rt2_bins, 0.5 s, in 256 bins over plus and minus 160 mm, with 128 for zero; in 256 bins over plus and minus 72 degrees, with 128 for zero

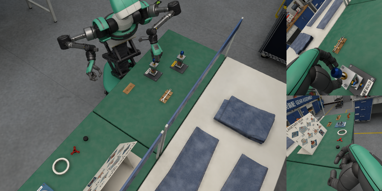R 529 -455 271, 69 26 -67, 34 -94 -2, 7, tips 17 32 106, 18 63 108, 7 43 74, -10 40 66, -21 39 59. L 529 20 186, -1 -1 -100, -99 12 1, 31, tips 16 -24 124, 23 -70 125, 6 -69 125, -10 -39 65, -21 -39 58. Base. Camera 1510 -753 1574, -45 31 -84, 55 84 2

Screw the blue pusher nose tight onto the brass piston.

0 128 128 128 128 128 128 237 128 128 128 128 128 128 128 128 128 128 128 128 128 128 128 128 130 129 129 128 203 172 128 128 128 128 128 128 128 128 128 128 127 128 128 128 129 128 128 128
